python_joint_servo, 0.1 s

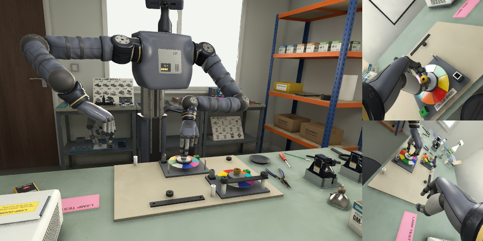R joints 51 88 -71 106 120 -52 -70, 401 -376 188, 0 0 -100, 34 94 0, 14, tips 15 27 124, 15 68 125, 6 44 74, -10 40 66, -21 39 60. L joints 40 22 -86 117 9 -77 64, 370 -46 81, 0 -3 -100, -88 47 -1, 17, tips 15 -29 124, 24 -60 125, 6 -63 125, -10 -43 56, -22 -41 51. Torso joints 778. Base. Camera 1148 -489 444, -85 47 -24, 47 88 3
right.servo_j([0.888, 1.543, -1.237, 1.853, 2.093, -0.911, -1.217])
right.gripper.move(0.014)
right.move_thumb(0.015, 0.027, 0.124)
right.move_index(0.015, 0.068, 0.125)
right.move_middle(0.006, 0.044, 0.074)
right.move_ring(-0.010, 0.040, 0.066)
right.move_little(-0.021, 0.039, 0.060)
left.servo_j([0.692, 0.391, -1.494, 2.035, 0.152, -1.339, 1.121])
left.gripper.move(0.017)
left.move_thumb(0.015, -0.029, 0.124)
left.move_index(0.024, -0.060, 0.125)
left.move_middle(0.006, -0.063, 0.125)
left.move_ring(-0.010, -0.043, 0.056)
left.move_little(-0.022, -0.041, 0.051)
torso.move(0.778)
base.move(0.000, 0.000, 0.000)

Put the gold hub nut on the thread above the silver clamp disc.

right.servo_j([0.889, 1.541, -1.237, 1.853, 2.090, -0.912, -1.214])
right.move_thumb(0.015, 0.027, 0.125)
right.move_middle(0.006, 0.043, 0.074)
left.servo_j([0.762, 0.444, -1.528, 2.031, 0.276, -1.178, 0.942])
left.gripper.move(0.002)
left.move_thumb(0.017, -0.046, 0.119)
left.move_index(0.022, -0.051, 0.122)
left.move_middle(0.006, -0.056, 0.122)
left.move_ring(-0.011, -0.043, 0.056)
left.move_little(-0.021, -0.041, 0.052)
